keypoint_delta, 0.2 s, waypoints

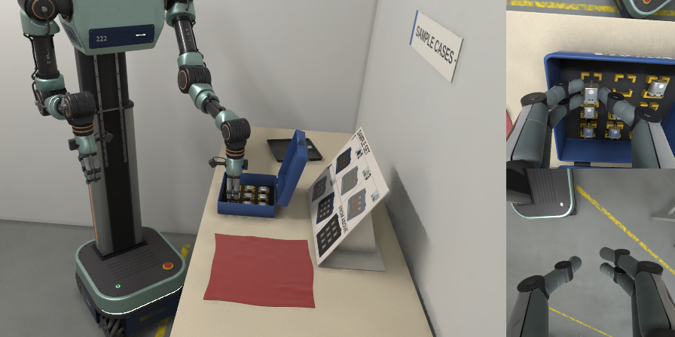R -470 718 1237, 0 100 0, 61 0 -79, 23, tips 0 -21 145, 12 20 147, -12 20 147. L -21 798 1292, 0 100 0, 5 0 100, 17, tips 0 18 146, 12 -16 146, -12 -16 146. Base. Camera 845, 3 47 88, 100 -5 0

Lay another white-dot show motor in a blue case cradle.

R500500500498500504503500497t500500500i500500500m500500500 L498507500499500486500500515t500494498i500504498m500504499 B500500500
